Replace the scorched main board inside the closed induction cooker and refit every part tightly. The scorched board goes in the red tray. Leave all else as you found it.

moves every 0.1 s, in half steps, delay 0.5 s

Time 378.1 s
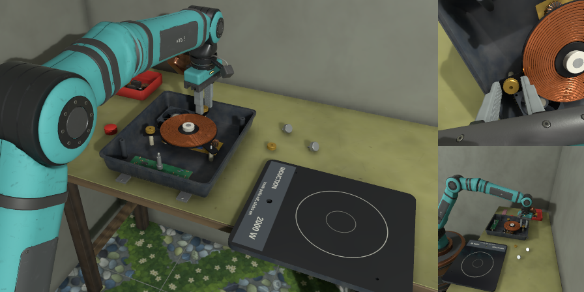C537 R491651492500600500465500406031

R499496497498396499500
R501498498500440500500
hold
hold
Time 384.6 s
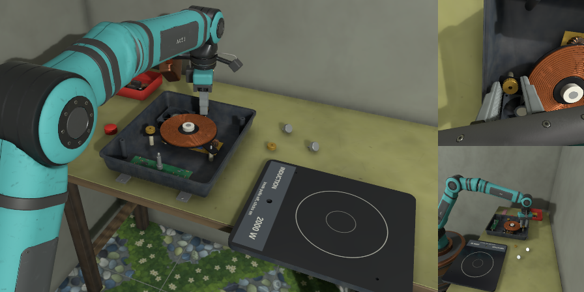C537 R492651492500600500518500402031

hold
hold
R499496497
hold
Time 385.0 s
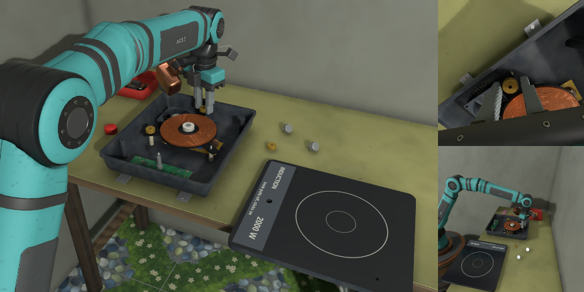C537 R491651492500600500578500437031

hold
hold
R499496497
hold
hold
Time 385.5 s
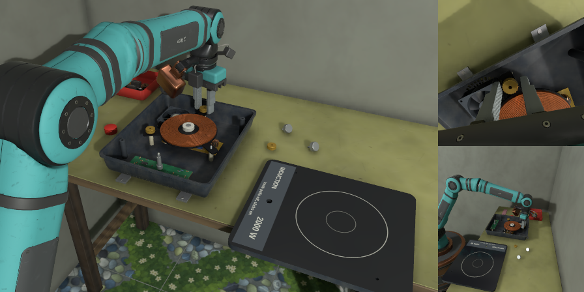C537 R491651492500600500580500440031

hold
R501496498500500500469
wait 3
R501496496500514500500
R501496496500554500500
R501496496500596500500
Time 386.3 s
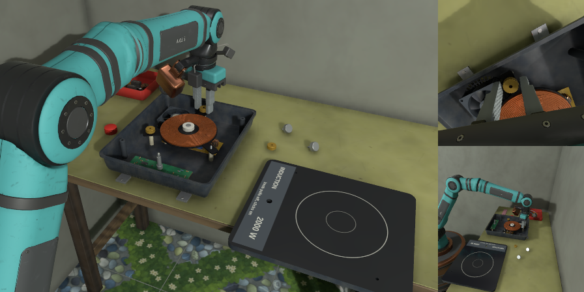C537 R491651492500600500580500440022

R501496496501622498500
R501496496501630498500
R501496496501632498500
R501496496500632500500
R501496496500632500500
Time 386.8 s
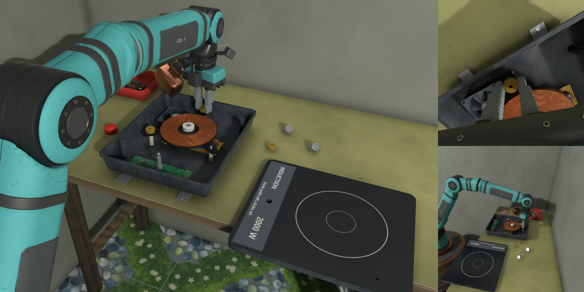C537 R491651492500600500573500432022

R501496496500632500500
R501496496501634498500
R501496496501634498500
R501496496500632500500
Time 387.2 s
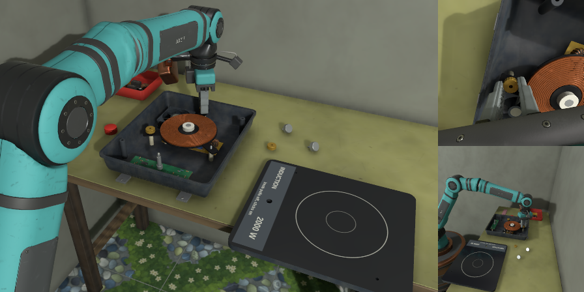C537 R491651492500600500505500400022

R500496494500632500500
R500496494500632500500
R500496494498632499500
R500496494498632499500
